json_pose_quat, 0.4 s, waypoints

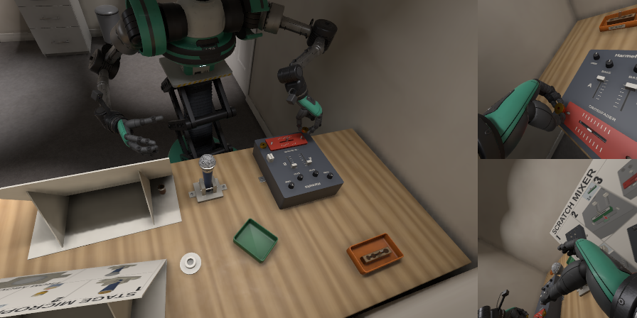R 394 -299 212, 45 88 16, 89 -46 0, 96, tips 15 -12 123, 21 106 124, 4 106 125, -13 107 122, -28 104 102. L 516 211 133, 1 -1 -100, -66 -75 0, 17, tips 15 -31 124, 24 -63 125, 6 -63 125, -10 -42 56, -22 -42 51. Base. Camera 978 -385 744, -54 37 -76, 48 87 8
{"right": {"position": [0.394, -0.299, 0.212], "rotation": [0.395, -0.552, -0.338, -0.652], "gripper": 0.096, "thumb": [0.015, -0.012, 0.123], "index": [0.021, 0.106, 0.124], "middle": [0.004, 0.106, 0.125], "ring": [-0.013, 0.107, 0.122], "little": [-0.028, 0.104, 0.102]}, "left": {"position": [0.516, 0.211, 0.133], "rotation": [0.004, 0.936, -0.351, 0.008], "gripper": 0.017, "thumb": [0.015, -0.031, 0.124], "index": [0.024, -0.063, 0.125], "middle": [0.006, -0.063, 0.125], "ring": [-0.010, -0.042, 0.056], "little": [-0.022, -0.042, 0.051]}, "base": [0.000, 0.000, 0.000]}

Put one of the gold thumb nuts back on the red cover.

{"right": {"position": [0.393, -0.299, 0.213]}, "left": {"position": [0.515, 0.209, 0.132], "rotation": [0.002, 0.949, -0.315, 0.003], "gripper": 0.002, "thumb": [0.017, -0.047, 0.119], "index": [0.023, -0.054, 0.122], "middle": [0.006, -0.056, 0.122], "ring": [-0.011, -0.042, 0.056]}}
